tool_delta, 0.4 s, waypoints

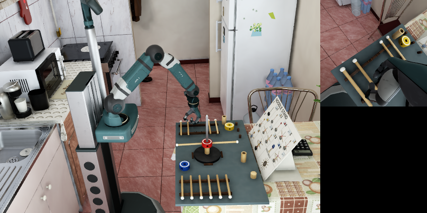R 90 1119 1724, -60 80 -7, 79 60 9, 8, tips 17 30 106, 18 64 107, 7 44 74. Base. Camera 1192, -4 50 87, 100 8 0

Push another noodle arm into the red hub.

R526519516499511515501t500500500i500500500m500500500 B500500500
